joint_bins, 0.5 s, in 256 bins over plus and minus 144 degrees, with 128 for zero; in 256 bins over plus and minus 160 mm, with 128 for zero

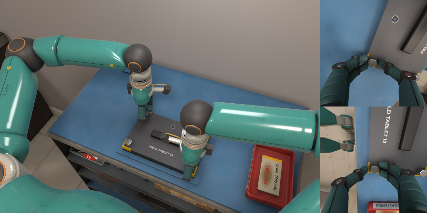R joints 137 66 -90 134 108 -77 87, 353 -101 53, 0 0 -100, 99 12 0, 24, tips 0 -21 146, 12 20 147, -12 20 147. L joints 121 59 -75 109 -79 91 -84, 471 95 52, 1 0 -100, -95 -32 -1, 24, tips 0 21 145, 12 -20 147, -12 -20 147. Torso joints 357. Base. Camera 64 -163 700, 55 27 -79, 41 -91 -4

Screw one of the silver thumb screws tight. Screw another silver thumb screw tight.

123 128 133 128 127 125 73 49 128 128 128 128 128 128 128 128 128 130 128 125 127 129 126 183 49 128 128 128 128 128 128 128 128 128 128 128 128 128
